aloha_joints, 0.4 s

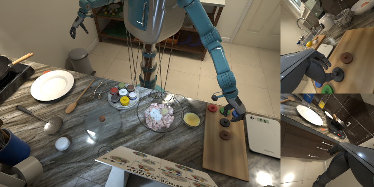R joints -13 41 7 109 35 -58 9, 382 -405 103, 0 0 -100, 100 0 0, 96, tips 15 -12 123, 21 106 124, 4 106 125. L joints -25 36 51 76 10 -66 61, 103 761 76, 0 0 -100, 22 -98 0, 22, tips 15 -28 124, 23 -65 125, 6 -65 125. Torso joints 496. Base. Camera 724 812 796, -38 -50 -78, -79 62 -1
[-0.428, 0.620, 0.882, 1.319, 0.177, -1.152, 1.073, 0.23, 0.015, -0.028, 0.124, 0.023, -0.065, 0.125, 0.006, -0.065, 0.125, -0.233, 0.707, 0.114, 1.909, 0.617, -1.004, 0.160, 1.00, 0.015, -0.012, 0.123, 0.021, 0.106, 0.124, 0.004, 0.106, 0.125, 0.496, 0.000, 0.000, 0.000]

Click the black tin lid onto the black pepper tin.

[-0.370, 0.612, 0.831, 1.199, 0.136, -1.054, 1.088, 0.23, 0.015, -0.028, 0.124, 0.023, -0.065, 0.125, 0.006, -0.065, 0.125, -0.233, 0.708, 0.114, 1.909, 0.617, -1.004, 0.160, 1.00, 0.015, -0.012, 0.123, 0.021, 0.106, 0.124, 0.004, 0.106, 0.125, 0.496, 0.000, 0.000, 0.000]
